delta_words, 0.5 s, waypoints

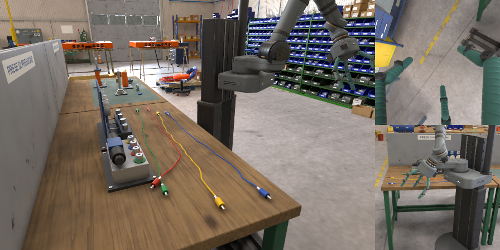R 717 213 983, 19 83 -53, -98 11 -18, 128. Base. Camera 432, 0 36 93, 100 1 0

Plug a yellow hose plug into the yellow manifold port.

R left 73 down 46 near 64 tipaway 11 cw 33 tipleft 3 B500500500
